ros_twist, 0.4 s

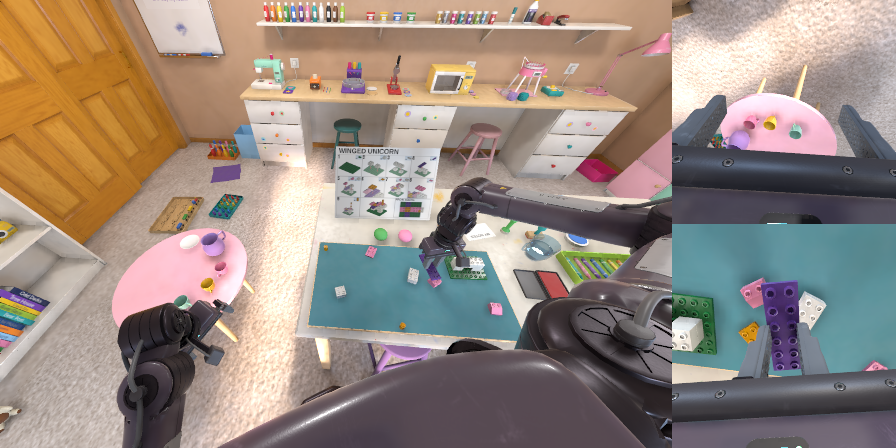R 368 -460 110, 0 1 -100, 20 98 1, 25. L 395 185 158, 27 -3 -96, -56 81 -18, 110. Base. Head -22 48. Camera 126 -32 732, 62 -25 -74, -38 -93 0

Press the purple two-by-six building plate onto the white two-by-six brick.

right_twist: {linear: {x: -0.024, y: -0.267, z: -0.012}, angular: {x: 0.00, y: 0.00, z: -0.38}}
right_gripper: {position: 0.000}
left_twist: {linear: {x: 0.000, y: 0.000, z: 0.000}, angular: {x: 0.00, y: 0.00, z: 0.00}}
left_gripper: {position: 0.110}
cmd_vel: {linear: {x: 0.000, y: 0.000}, angular: {z: 0.000}}
head: {pan: 0.00, tilt: 0.00}
